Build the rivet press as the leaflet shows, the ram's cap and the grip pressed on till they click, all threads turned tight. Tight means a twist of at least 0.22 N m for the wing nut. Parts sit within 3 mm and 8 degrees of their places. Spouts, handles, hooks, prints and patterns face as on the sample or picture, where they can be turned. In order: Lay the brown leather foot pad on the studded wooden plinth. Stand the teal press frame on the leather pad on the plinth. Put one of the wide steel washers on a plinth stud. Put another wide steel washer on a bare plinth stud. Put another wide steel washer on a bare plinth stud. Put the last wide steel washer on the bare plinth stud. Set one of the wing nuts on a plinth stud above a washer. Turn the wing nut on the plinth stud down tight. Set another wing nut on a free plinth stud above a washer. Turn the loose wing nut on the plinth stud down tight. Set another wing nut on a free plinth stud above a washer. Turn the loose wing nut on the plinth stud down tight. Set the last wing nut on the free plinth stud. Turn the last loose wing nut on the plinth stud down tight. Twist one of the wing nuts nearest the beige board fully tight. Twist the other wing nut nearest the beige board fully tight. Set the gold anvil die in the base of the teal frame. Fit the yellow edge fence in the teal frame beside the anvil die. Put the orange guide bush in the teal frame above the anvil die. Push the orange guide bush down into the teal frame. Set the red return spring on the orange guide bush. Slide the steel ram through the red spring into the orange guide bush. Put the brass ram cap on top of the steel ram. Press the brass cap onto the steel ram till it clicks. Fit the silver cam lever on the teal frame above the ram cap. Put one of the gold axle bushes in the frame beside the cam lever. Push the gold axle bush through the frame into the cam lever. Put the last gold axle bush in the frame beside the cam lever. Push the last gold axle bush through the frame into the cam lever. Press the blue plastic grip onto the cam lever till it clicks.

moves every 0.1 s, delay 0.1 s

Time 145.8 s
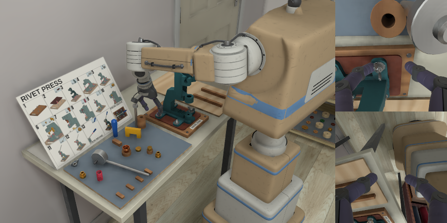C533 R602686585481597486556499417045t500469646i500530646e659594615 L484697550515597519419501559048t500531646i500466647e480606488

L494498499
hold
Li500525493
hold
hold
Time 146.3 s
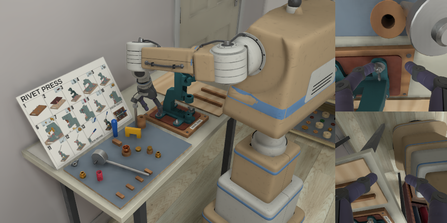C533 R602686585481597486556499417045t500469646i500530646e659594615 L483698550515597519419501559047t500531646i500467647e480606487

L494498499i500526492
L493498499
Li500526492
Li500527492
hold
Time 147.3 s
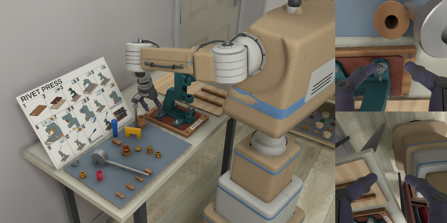C533 R602686585481597486556499417045t500469646i500530646e659594615 L484698549515597519419501559041t500531646i500473646e479606486

Li500520493
hold
L496495499t500501500i500516494
L495487499i500515494
L494477497i500514495
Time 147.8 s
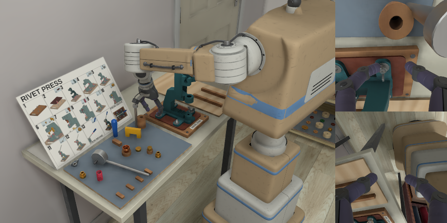C533 R602686585481597486556499417045t500469646i500530646e659594615 L485697548515597519419501559039t500531646i500476646e479606486

L489468492i500513496e491478491
L484464484500499500500i500496501
L474461480499496499500i500484504
L465461479498493498500i500483504
L458467474498487499500i500488503
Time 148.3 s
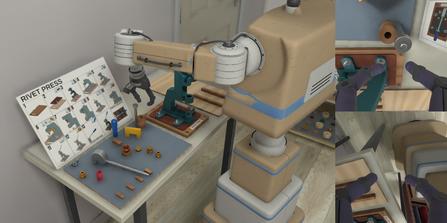C533 R602686585481597486556499417045t500469646i500530646e659594615 L475680542514597520417501556037t500532646i500478644e474596478

L457478467498481500500
L461494460499476500500
L463507456500472501500
L465513454500470502500
L465514454500469502500
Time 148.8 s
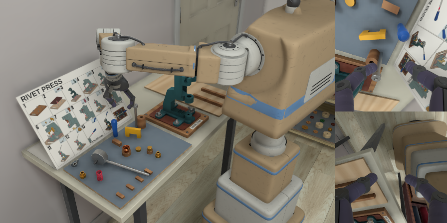C533 R602686585481597486556499417045t500469646i500530646e659594615 L453675523505597522402501517045t500532646i500469646e468592461

L466514455500469502500
L465515454499469502500
L466514455499469502500e502505475
L466514454499469502500e502505479
L466514456499471502500e503506484
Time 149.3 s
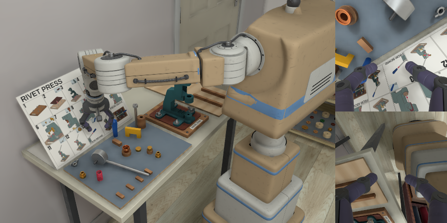C533 R602686585481597486556499417045t500469646i500530646e659594615 L434684499490597520408498461046t500532646i500469646e467597442

L465514456500472501500
L468513459501477500500
L472512464503483500500
L481513475502490500500
L490513486501495500500
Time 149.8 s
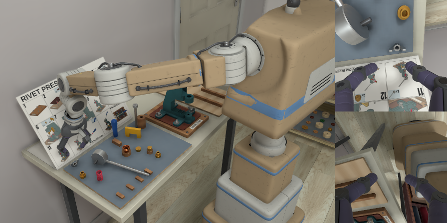C533 R602686585481597486556499417045t500469646i500530646e659594615 L417692477483597516432500427046t500532646i500469646e468601435

L498508496
hold
L502498500
hold
hold
hold
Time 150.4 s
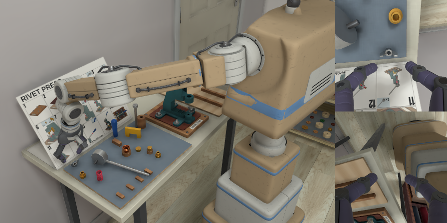C533 R602686585481597486556499417045t500469646i500530646e659594615 L415695475482597516434500425046t500532646i500469646e468603436

hold
L503498502
hold
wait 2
L503507499
L504516499501499501500
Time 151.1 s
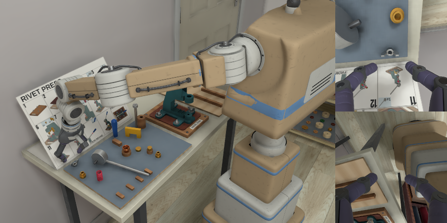C533 R602686585481597486556499417045t500469646i500530646e659594615 L415695476482597516434500425046t500532646i500469646e468603436

L504518499
L502513500
L501506500
hold
hold
